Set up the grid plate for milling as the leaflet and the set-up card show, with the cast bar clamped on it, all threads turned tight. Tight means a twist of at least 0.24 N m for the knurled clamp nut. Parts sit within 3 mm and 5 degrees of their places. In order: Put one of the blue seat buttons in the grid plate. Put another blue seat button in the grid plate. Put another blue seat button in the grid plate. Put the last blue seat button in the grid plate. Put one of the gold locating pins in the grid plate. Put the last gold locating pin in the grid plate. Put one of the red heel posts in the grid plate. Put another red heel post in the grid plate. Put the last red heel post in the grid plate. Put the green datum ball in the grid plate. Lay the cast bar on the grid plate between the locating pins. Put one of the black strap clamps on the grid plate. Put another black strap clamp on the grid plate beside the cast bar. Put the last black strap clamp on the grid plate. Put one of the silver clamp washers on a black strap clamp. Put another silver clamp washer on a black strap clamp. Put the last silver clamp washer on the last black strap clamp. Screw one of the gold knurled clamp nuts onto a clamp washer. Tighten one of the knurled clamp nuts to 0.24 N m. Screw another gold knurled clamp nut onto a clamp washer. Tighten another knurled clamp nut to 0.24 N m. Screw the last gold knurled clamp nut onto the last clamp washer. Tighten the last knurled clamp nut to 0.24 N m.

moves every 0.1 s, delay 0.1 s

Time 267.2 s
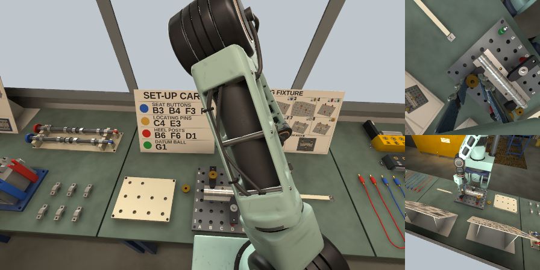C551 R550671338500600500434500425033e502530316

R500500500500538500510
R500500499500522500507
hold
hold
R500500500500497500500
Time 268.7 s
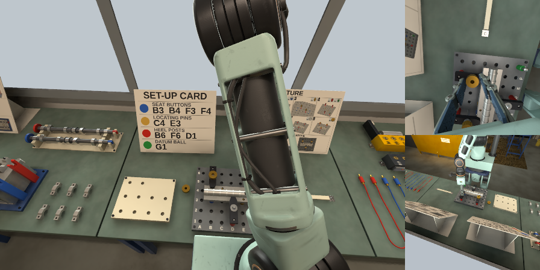C551 R550670337500600500549500413040e514524314

R500499500500446500500e518493498
R500500500500446500500
R500501500500446499500
R501500501500446499500
R500499500500446500500
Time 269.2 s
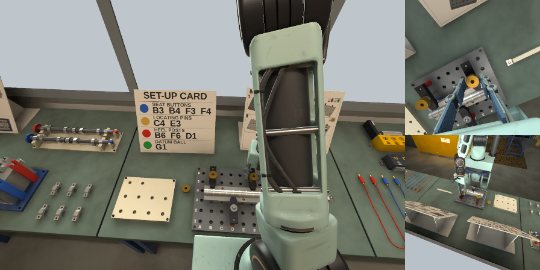C551 R550671337500600500600500495040e525520313

R500500500500447500500
R500500500500447499500
R500500500500446499500e514498498
R500500500500446500500
R500500500500446500500
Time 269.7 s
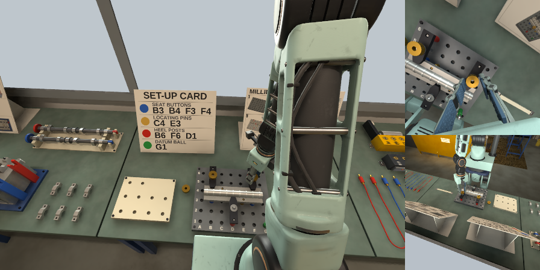C551 R550671337500600500558500582040e535518312

R500500501500446499500
R500500500500448499500
R500500500500447500500
R500500500500448500500
R500500500500454500500
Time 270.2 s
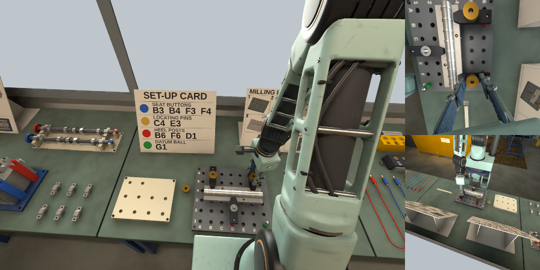C551 R550671338500600500462499593040e543517310

R500500500500463499500e506500498
R500500500500480500500
R500500499500493500500
hold
hold
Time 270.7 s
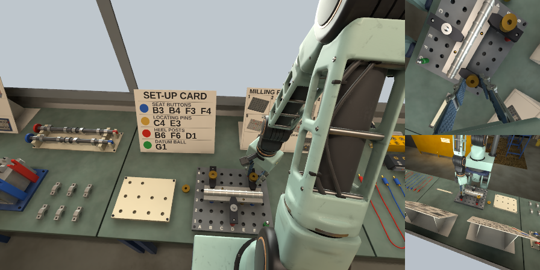C551 R550670337500600500432500573040e546517310

R500500500500501500488
hold
hold
hold
hold
R500500500500500500492
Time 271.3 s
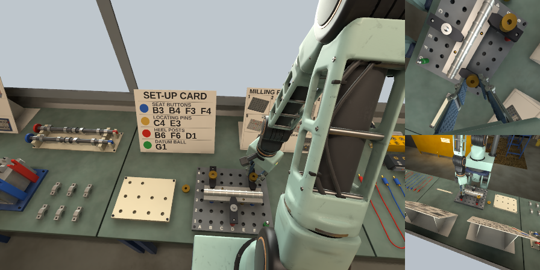C551 R550670337500600500433500574033e546517310

R500500500500503500500
R500500500500515500500
R500500500500529500500
R500500500500542501500
R500500500500550501500e485501503
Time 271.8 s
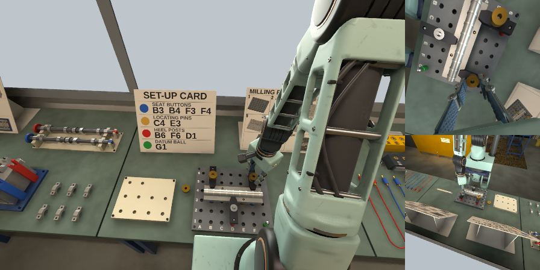C551 R550670337500600500457500591033e543517310

R500500500500553501500
R500500500500553500500
R500500500500553500500
R500500500500553500500
R500500500500553500500
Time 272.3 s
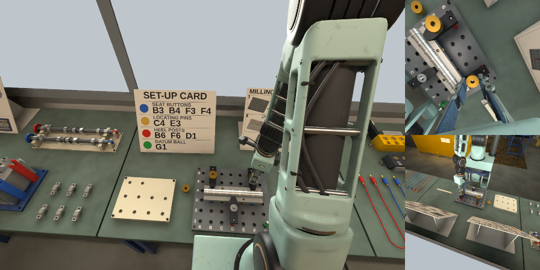C551 R550670337500600500554500584033e534518312

R500500500500552501500
R500500500500554501500e479504504
R500500500500554501500
R500500501500553501500
R500500500500553501500
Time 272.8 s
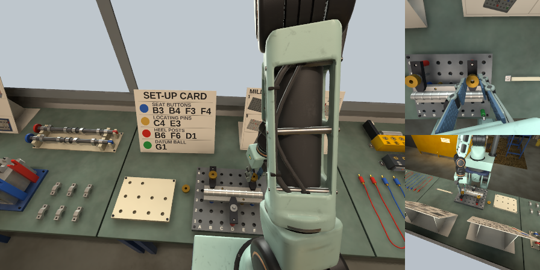C551 R550671337500600501600500500033e524520313

R500500500500553501500
R500500500500553501500e479508503
R500500500500553501500
R500500500500553501500
R500500500500553500500
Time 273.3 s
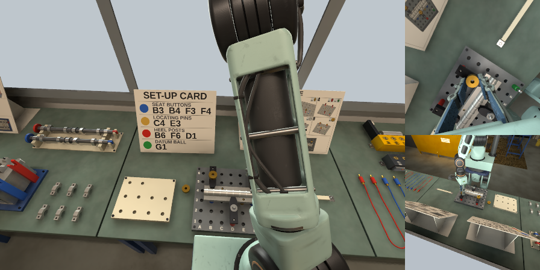C551 R550671337500600500554500416033e513524315

R500500500500553500500e481509502
R500500500500555500500
R500500500500553500500
R500500500500554500500e482511502
R500500500500552500500
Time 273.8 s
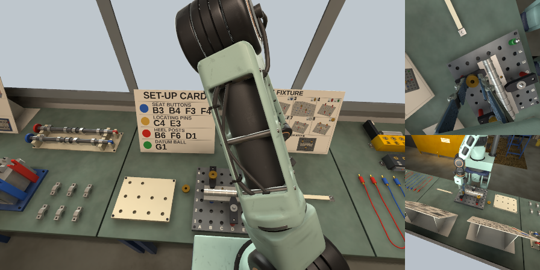C551 R550671338500600500458500409033e503529316

R500500500500546500500
R500500499500536500510e489508501
R500500499500521500507
hold
hold
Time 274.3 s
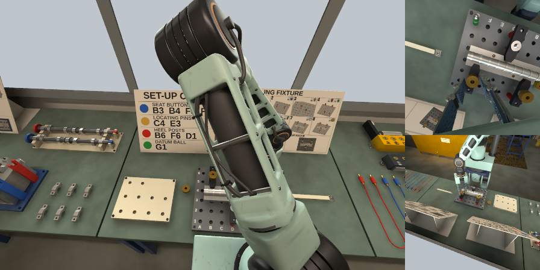C551 R550671338500600500412500453041e499533316

R500500500500497500500
R500500500500485500500
R500500500500471500500
R500500500500458500500
R500500500500450500500e512492498
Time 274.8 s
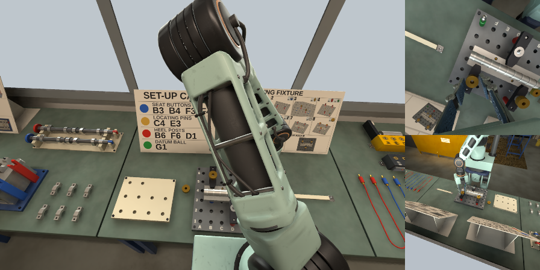C551 R550671337500600500429500429040e502530316

R501500500500447499500
R500500500500447499500
R500500500500446500500
R500500500500446500500e518491499
R500499501500446500500
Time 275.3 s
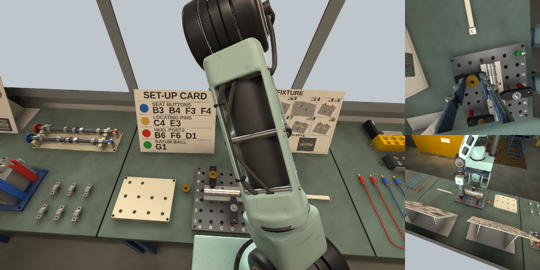C551 R550671337500600500520500402040e511525315

R500500500500446500500
R501500500500447500500
R501500500500447499500e517493497
R500499501500446499500
R499500500500446499500
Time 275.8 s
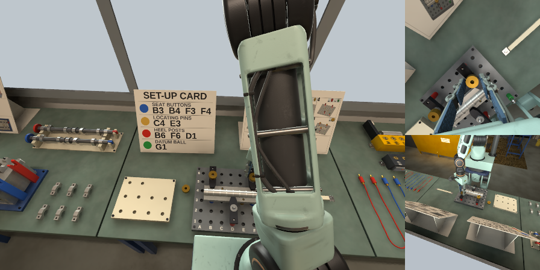C551 R550671338500600500594500466040e522521314

R500500500500447500500
R500500499499447500500
R500500500500447500500e516496498
R500500500500446500500
R500500500500446499500
